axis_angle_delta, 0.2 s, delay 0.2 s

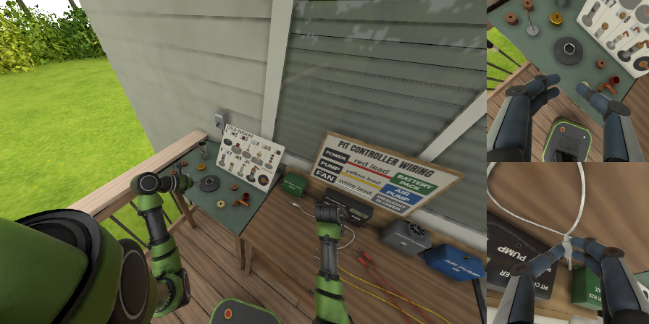R 577 -263 81, 34 0 -94, -41 90 -14, 8, tips 0 -13 144, 12 12 146, -12 12 146. L 498 369 233, 57 8 -82, 30 -95 12, 23, tips 0 20 145, 12 -20 147, -12 -20 147. Base. Head 15 44. Camera 112 22 829, 69 19 -70, 26 -97 0

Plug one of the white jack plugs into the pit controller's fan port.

right position: -1.6 -6.7 -0.5; rotation: 0.27 0.27 -0.93 20.0; gripper: 0.0; thumb: 0.0 1.1 -0.5; index: 0.0 -1.0 -0.4; middle: 0.0 -1.0 -0.4
left position: 0.0 0.0 0.0; gripper: 2.3; thumb: 0.0 0.0 0.0; index: 0.0 0.0 0.0; middle: 0.0 0.0 0.0
